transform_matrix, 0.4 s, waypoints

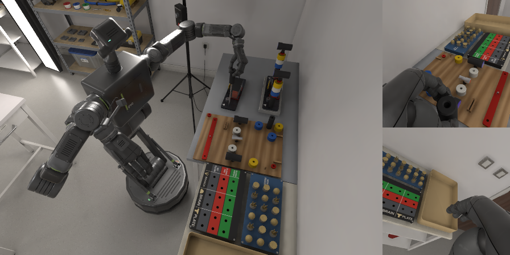R 381 -306 450, 0 0 -100, 100 0 0, 96, tips 15 -12 123, 21 106 124, 4 106 125, -13 107 122, -28 104 102. L 380 467 289, -18 -48 -86, -93 38 -1, 22, tips 15 -29 124, 24 -64 125, 6 -67 125, -10 -43 56, -22 -42 51. Base. Camera 770 -511 1126, -36 50 -79, 84 54 -5
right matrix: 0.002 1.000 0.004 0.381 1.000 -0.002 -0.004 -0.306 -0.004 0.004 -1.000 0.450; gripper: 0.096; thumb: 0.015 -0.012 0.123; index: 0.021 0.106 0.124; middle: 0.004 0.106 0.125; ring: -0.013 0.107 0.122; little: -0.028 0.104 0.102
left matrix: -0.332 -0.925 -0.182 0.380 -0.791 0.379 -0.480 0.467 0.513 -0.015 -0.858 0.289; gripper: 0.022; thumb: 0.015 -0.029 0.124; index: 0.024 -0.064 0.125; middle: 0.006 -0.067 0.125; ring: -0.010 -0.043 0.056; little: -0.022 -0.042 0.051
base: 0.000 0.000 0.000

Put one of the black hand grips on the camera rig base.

right matrix: 0.002 1.000 0.004 0.381 1.000 -0.002 -0.004 -0.305 -0.004 0.004 -1.000 0.450
left matrix: -0.329 -0.925 -0.188 0.380 -0.793 0.379 -0.478 0.466 0.513 -0.008 -0.858 0.144; gripper: 0.007; thumb: 0.016 -0.055 0.114; index: 0.022 -0.054 0.121; middle: 0.006 -0.050 0.117; little: -0.021 -0.041 0.051
